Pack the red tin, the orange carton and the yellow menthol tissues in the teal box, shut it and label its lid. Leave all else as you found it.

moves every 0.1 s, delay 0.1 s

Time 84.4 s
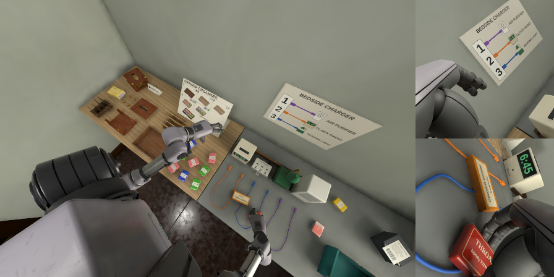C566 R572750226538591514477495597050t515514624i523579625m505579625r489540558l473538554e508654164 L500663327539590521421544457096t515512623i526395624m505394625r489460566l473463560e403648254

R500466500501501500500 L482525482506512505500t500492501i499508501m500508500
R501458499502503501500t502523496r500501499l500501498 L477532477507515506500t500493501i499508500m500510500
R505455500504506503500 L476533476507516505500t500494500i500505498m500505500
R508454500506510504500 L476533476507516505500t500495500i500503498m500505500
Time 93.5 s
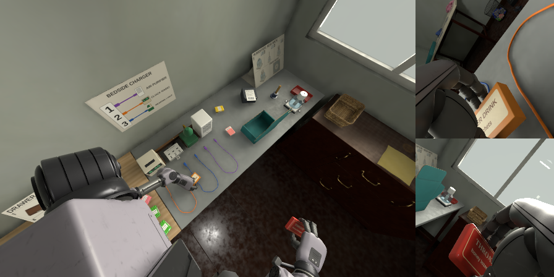C566 R590662224527590534556456570050t515514624i523579626m505579626r488543556l472540551e502645141 L472738277530591528424505565050t515487624i523422625m505421625r488459557l473462553e401639240

L499472507500513500500
L498478507500516500500
L498480508500518499500r500499499l500499499
L498481508500518499500
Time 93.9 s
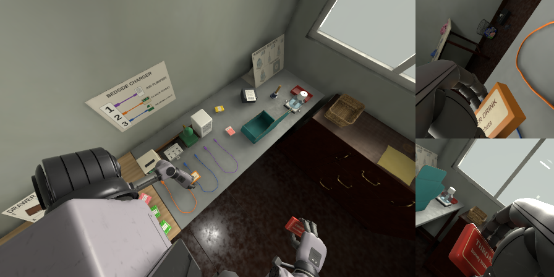C566 R590662224527590534556456570050t515514624i523579626m505579626r488543556l472540551e502645141 L471726279534591521439505579050t515487624i523422625m505421625r488458557l472461552e395636243

L498480509500518500500
L498481509500518500500
L499481508499518500500
L499480508499518500500
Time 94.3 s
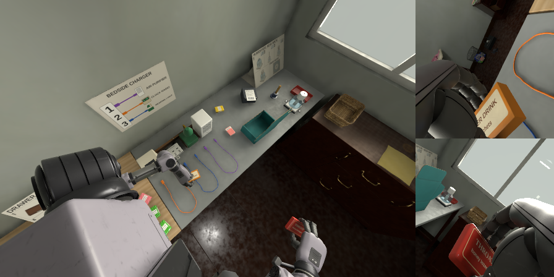C566 R590662224527590534556456570050t515514624i523579626m505579626r488543556l472540551e502645141 L471718282539591512461505592050t515487624i523422625m505421625r488457556l472460551e392636252

L498480508500518500500
L498481509500518500500
L498481509500518500500
L499481509500518500500
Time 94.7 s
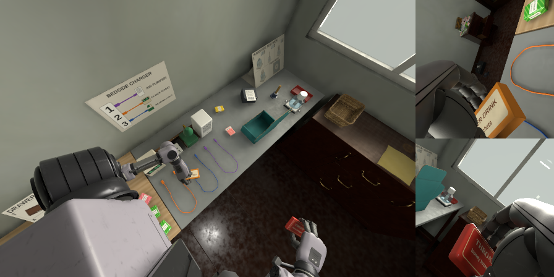C566 R590662224527590534556456570050t515514624i523579626m505579626r488543556l472540551e502645141 L470710285541591501486505599050t515487624i523422625m505421625r488457556l472460551e392636262

L499481508500518500500
L499482508499517500500
L500488505499511501500
L500496502
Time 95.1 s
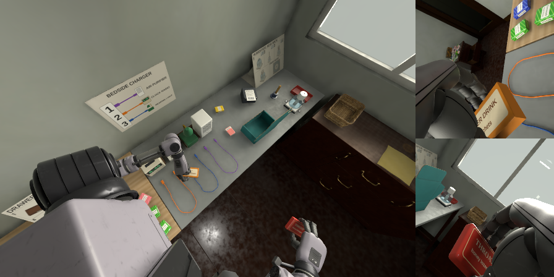C566 R590662224527590534556456570050t515514624i523579626m505579626r488543556l472540551e502645141 L469702288540591491511505599050t515487624i523422625m505421625r488457556l472460551e394637270

L500500499500500500500
hold
hold
hold
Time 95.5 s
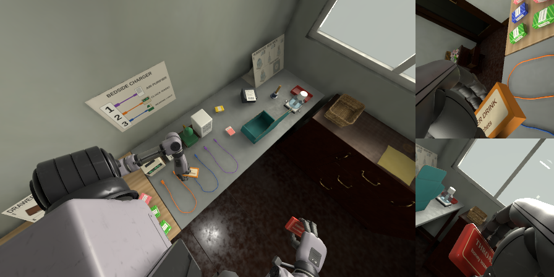C566 R590662224527590534556456570050t515514624i523579626m505579626r488543556l472540551e502645141 L469702288540591490512505599050t515487624i523422625m505421625r488457556l472460551e395637271

B503503497
B508508491
B514514484
B521519477
B527524470
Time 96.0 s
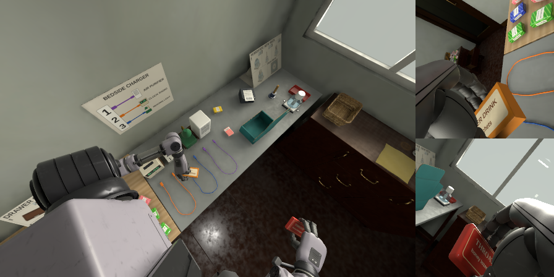C567 R590661220528590534558456569050t515514624i523579626m505579626r488543556l472540551e500644139 L470702286540591490514505599050t515487624i523422625m505421625r488457556l472460551e396637271

B533529464
B537534459
B541537454
B545541449
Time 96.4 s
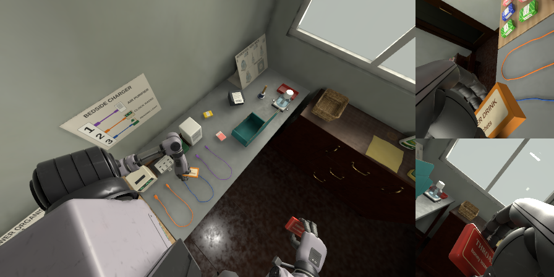C566 R591661228527590534557456570050t515514624i523579626m505579626r488543556l472540551e502644146 L470702293540591490513505599050t515487624i523422625m505421625r488457556l472460551e396637276

B548543446
B553546442
B555548440
B555548440
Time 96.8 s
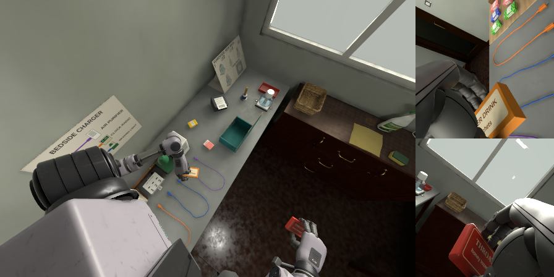C567 R590663222528590534558456569050t515514624i523579626m505579626r488543556l472540551e500646141 L471703289539591489515505599050t515487624i523422625m505421625r488457556l472460551e396638274

B557549438
B556549438
B556549439
B553547441
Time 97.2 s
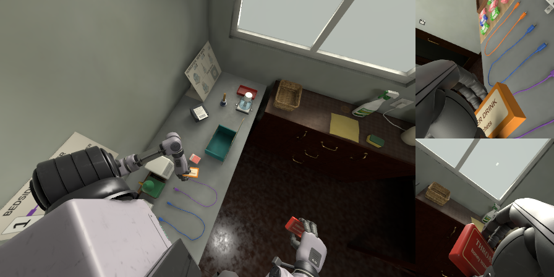C567 R593666225528590534558456569050t515514624i523579626m505579626r488543556l472540551e503649144 L474707292540591490514505599050t515487624i523422625m505421625r488457556l472460551e399642276

B552545443
B548542447
B545540450
B539536456
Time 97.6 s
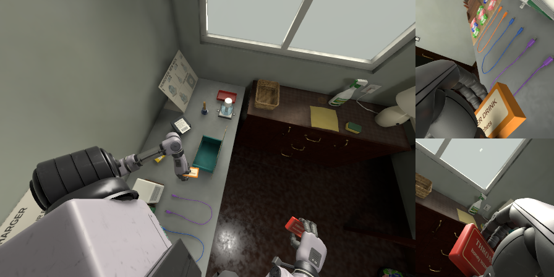C566 R592662226528590534557456569050t515514624i523579626m505579626r488543556l472540551e503645145 L473703293540591490514505599050t515487624i523422625m505421625r488457556l472460551e398638276

B535532460
B530527466
B524522473
B519518479
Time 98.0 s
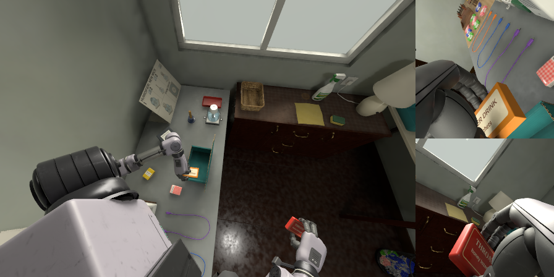C566 R591662222527590534557456570050t515514624i523579626m505579626r488543556l472540551e502645139 L470702286540591490513505599050t515487624i523422625m505421625r488457556l472460551e396638269

L500500500 B512512486
B506505493
hold
hold
